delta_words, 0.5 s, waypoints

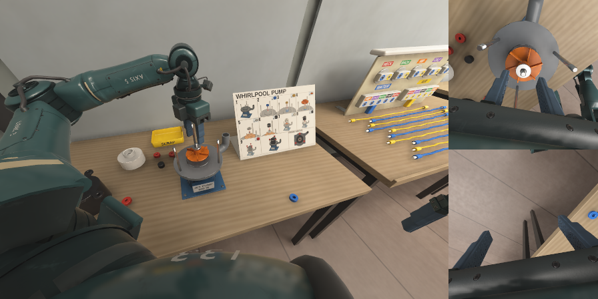R 414 301 93, 0 100 0, -88 0 48, 110. L -93 280 383, -1 100 0, 72 1 -70, 46. Base. Head 29 41. Camera 506, 0 66 75, 100 0 0

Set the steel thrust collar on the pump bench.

R right 0 L left 1 down 29 tipaway 0 B500500500
